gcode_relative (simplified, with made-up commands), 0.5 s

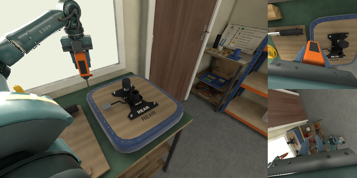R 407 -419 290, 34 54 -77, -33 -70 -63, 24. L 361 545 295, -3 -1 -100, 82 -58 -2, 42. Base. Head 38 38. Camera 100 52 557, 62 49 -62, 62 -79 0

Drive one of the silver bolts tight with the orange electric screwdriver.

T2 G91 G1 X0.0 Y0.0 Z0.0 A0.0 B0.0 C0.0 S32.5
M100 (base) 18.6 -6.9 -1.2
